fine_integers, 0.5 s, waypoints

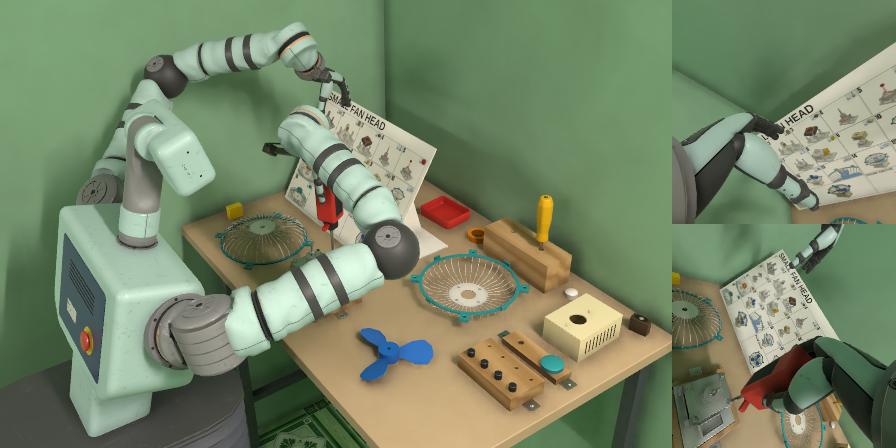R 494 25 245, -2 0 -100, 88 47 -1, 36, tips 12 14 105, 19 62 105, 5 63 105. L 631 219 312, 0 0 -100, -94 -34 0, 81, tips 13 10 103, 18 -89 104, 3 -90 105. Base. Camera -168 -1111 1006, 43 73 -54, 84 -54 -5
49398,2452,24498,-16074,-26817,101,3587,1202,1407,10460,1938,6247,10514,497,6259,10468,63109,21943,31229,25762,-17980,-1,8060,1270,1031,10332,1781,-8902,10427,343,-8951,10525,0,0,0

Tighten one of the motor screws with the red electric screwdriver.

49398,2443,24348,-16076,-26808,128,2096,1490,4605,9462,1817,4792,10163,456,4701,9912,63135,21949,31227,25766,-17980,-1,8060,1269,1029,10332,1784,-8902,10427,339,-8951,10525,-1,4,1
